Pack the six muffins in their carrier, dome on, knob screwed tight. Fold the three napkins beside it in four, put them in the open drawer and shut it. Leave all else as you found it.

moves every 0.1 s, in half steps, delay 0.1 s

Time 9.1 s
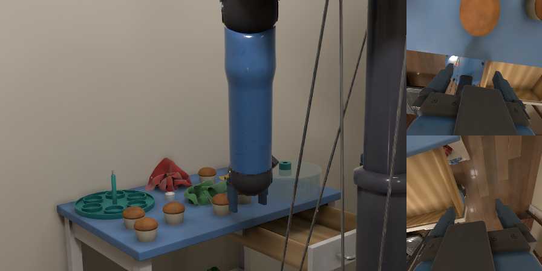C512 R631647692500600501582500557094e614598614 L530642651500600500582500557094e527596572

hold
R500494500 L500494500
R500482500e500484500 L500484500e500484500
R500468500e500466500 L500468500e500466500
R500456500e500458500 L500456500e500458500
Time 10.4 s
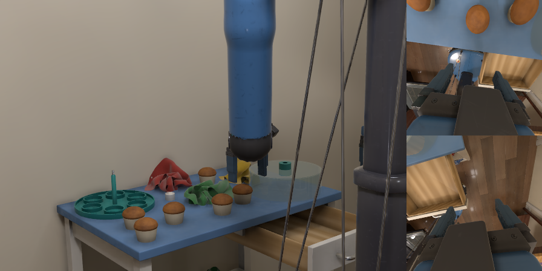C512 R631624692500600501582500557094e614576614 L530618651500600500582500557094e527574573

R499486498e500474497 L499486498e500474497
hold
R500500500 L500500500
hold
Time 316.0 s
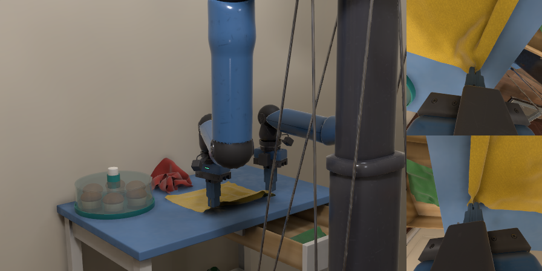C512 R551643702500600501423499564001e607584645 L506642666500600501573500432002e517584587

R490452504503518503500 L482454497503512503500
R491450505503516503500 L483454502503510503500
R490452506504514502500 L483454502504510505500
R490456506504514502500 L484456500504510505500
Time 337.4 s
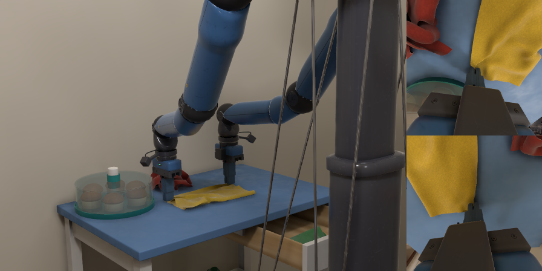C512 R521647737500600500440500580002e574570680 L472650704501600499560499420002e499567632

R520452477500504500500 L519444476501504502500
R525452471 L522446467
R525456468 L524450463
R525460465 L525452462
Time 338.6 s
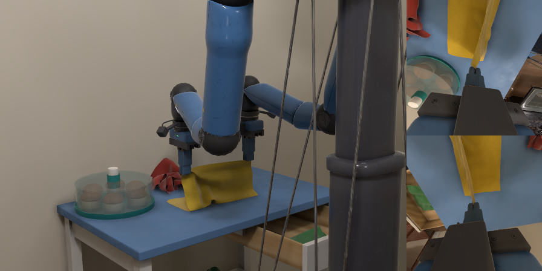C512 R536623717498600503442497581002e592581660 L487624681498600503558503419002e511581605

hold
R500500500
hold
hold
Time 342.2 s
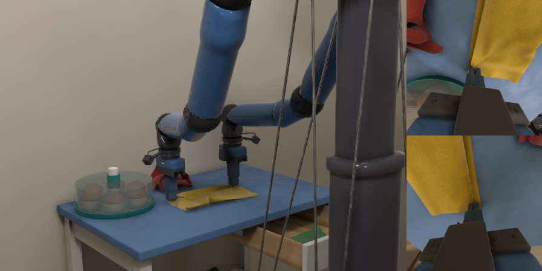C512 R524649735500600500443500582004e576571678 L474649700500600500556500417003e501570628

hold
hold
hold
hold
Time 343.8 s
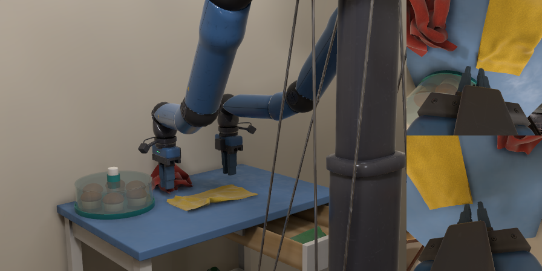C512 R521642740500600500443500582018e573568682 L471642705500600500556500417018e499567632

R509498498500500500522 L503500497500490500518
R520496496 L506498492500482500500
R532496494 L508498488500474500500
R536496493 L509498486500468500500
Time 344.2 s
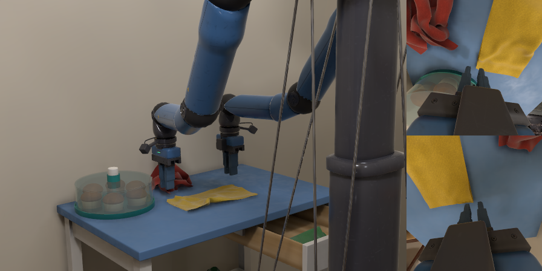C512 R524641740500600500443500582018e576570680 L471642704500600500564500423023e500568630

R537496494 L509498489500466500500
R539496496 L509500489500466500500
R536496495 L509498489500466500500
R536496495 L508498488500466500500
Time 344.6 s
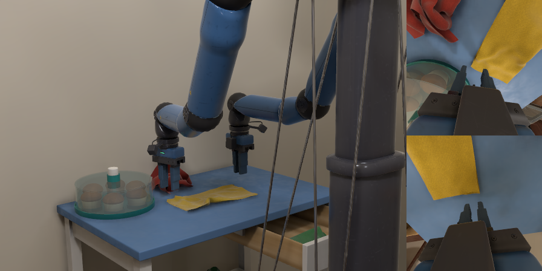C512 R532640739500600500443500582018e582574676 L473641702500600500582500442036e501571627

R537496494 L509500486500466500500
R537496494 L509498486500466500500
R537494494 L508498488500466500500
R537496494 L508500488500466500500
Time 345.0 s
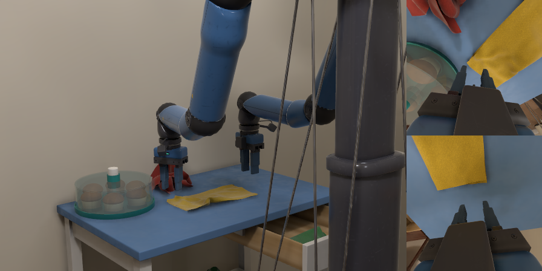C512 R540639738500600500443500582040e587577672 L475641699500600500594500466036e503573624

R537496494 L509502489500466500500
R537496494 L509504489500466500500
R536496495 L508504488500466500500
R539496496 L507504486500466500500
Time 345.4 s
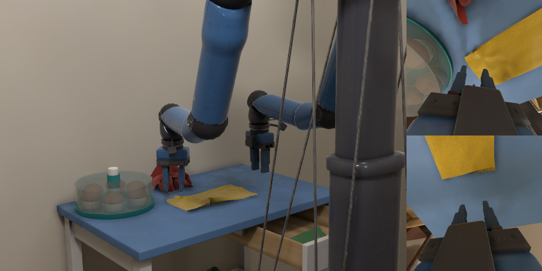C512 R548638736500600500443500582040e592579669 L477642696500600500600500492036e504574621

R537494494 L508506485500466500500
R537496494 L509508486500466500500
R537496494 L508508488500466497500
R539496496 L508508488500466497500
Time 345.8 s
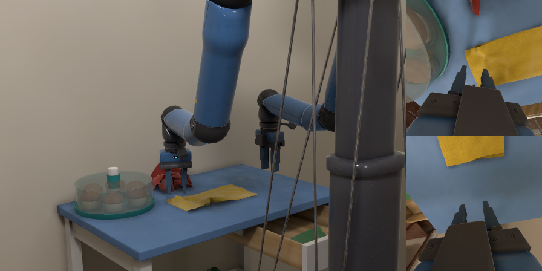C512 R557637735500600500443500582040e596581665 L479643693500600500598500519036e506576618

R536494495 L507508486500466500500
R537496494 L508510488500466500500
R533496495 L506512489500470500500
R530496495 L505516490500474500500
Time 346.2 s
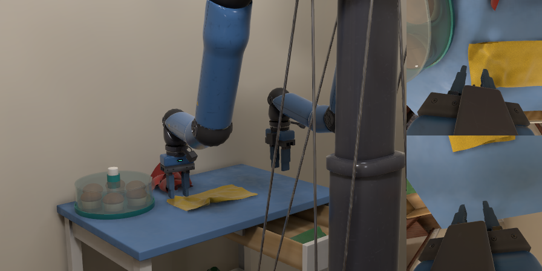C512 R565636734500600500443500582040e599582662 L480646691501600500590499544036e507577616

R523498496 L503520495500478500500
R517498498 L502524499500484500500
L500516500
L500504500
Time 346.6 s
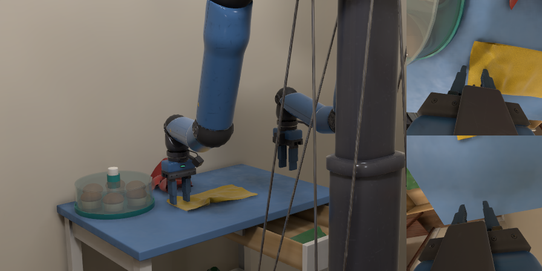C512 R570636734500600500443500582040e600582660 L481650690500600500583500556036e507577615

hold
hold
hold
L500502500
L500506500
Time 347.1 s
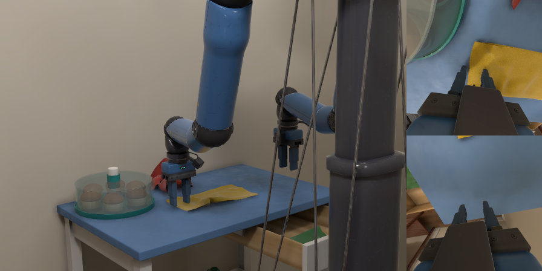C512 R570636734501600500443500582040e600582660 L481650690500600500583499556036e507577615

L500508500
L500508500
L500506500
L500504500
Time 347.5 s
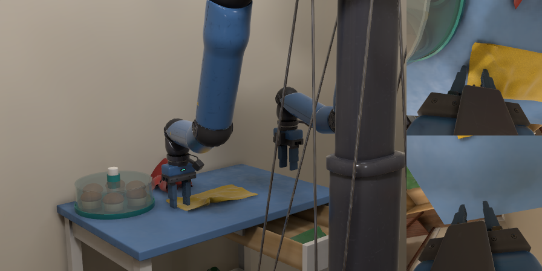C512 R570636734501600500443500582040e600582660 L481652690500600500583499556036e507577616

hold
hold
L499504498500500500497
hold
hold
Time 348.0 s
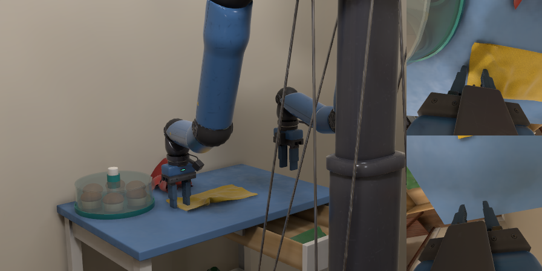C512 R570636733501600500443500582040e600582660 L481652690501600501583499556035e507577616

L500504497500500500497
hold
L499504498498498501497
hold
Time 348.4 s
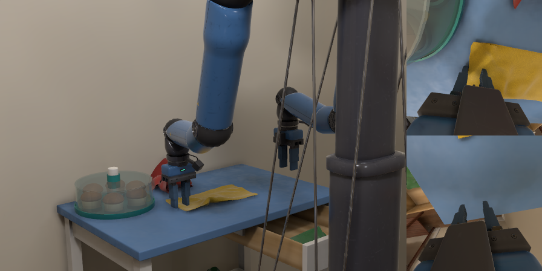C512 R570636734501600500443500582040e600582660 L481652690501600501583498556030e507577616

L499504498498500501497
hold
L500504497500500500497
hold
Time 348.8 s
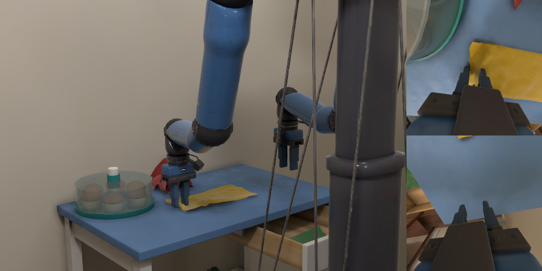C512 R570636734501600500443500582040e600582660 L481652690501600501582499557021e507577616

L499504498500500500497
hold
L500504497498500501497
hold
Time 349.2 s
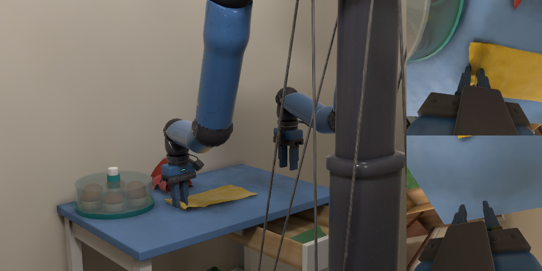C512 R570636733501600500443500582040e600582660 L481652690501600501582499557016e507577616

L499504498500500500497
hold
L497504497498500501497
hold
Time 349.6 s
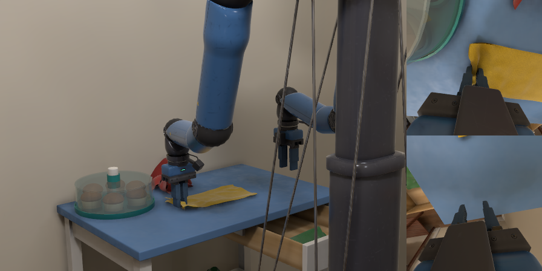C512 R570636734501600500443500582040e600582660 L481652690501600501582499557011e506577616

L500504497500500500497
hold
L500504497500500500497
hold
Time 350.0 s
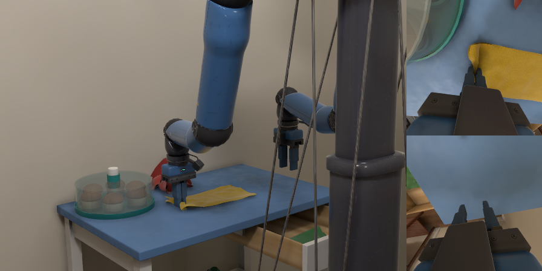C512 R570636734501600500443500582040e600582660 L481652690501600501582499557004e506577616

hold
hold
hold
L504492502498500501507
L510476505
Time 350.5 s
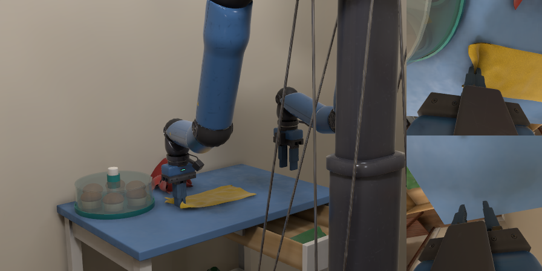C512 R570636734501600500443500582040e600582660 L481652690501600501582499557004e507577616

L514460509
L518452511
L520450514
L523452517501500502500
